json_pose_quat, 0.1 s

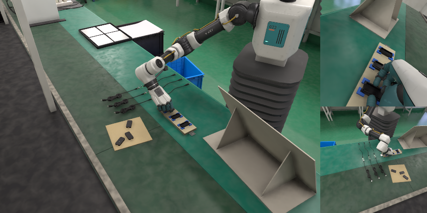R 389 -372 9, -17 12 -98, 42 91 4, 10, tips 18 29 107, 18 63 108, 6 44 68, -10 41 60, -21 41 54. Base. Camera 1271 106 810, -68 -40 -61, -50 86 -1
{"arm": {"position": [0.389, -0.372, 0.009], "rotation": [0.098, -0.213, -0.971, -0.040], "gripper": 0.010, "thumb": [0.018, 0.029, 0.107], "index": [0.018, 0.063, 0.108], "middle": [0.006, 0.044, 0.068], "ring": [-0.010, 0.041, 0.060], "little": [-0.021, 0.041, 0.054]}, "base": [0.000, 0.000, 0.000]}

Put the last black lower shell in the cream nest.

{"arm": {"position": [0.390, -0.372, 0.010], "gripper": 0.011, "thumb": [0.018, 0.028, 0.107], "index": [0.018, 0.064, 0.108], "ring": [-0.010, 0.042, 0.059]}}
